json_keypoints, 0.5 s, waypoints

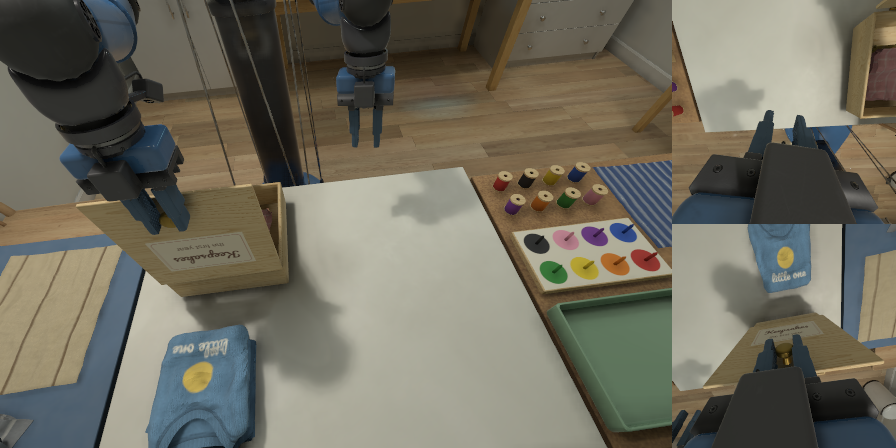R 611 -59 288, 10 0 -99, 0 -100 0, 25. L 408 245 217, 21 0 -98, -25 -97 -6, 30. Base. Camera 881 144 609, -58 4 -81, 12 99 -4
{"right": {"points": [598.8, -58.6, 407.6, 610.8, -36.5, 288.1, 611.0, -81.7, 288.4]}, "left": {"points": [383.4, 244.9, 334.6, 402.1, 221.4, 215.8, 414.5, 269.6, 218.7]}, "base": [0.0, 0.0, 0.000]}

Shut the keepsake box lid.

{"right": {"points": [519.2, -59.0, 402.5, 546.3, -39.6, 285.6, 546.4, -78.5, 285.6]}, "left": {"points": [382.9, 244.8, 334.8, 401.7, 221.4, 215.9, 414.1, 269.5, 218.8]}, "base": [0.0, -0.1, 0.000]}
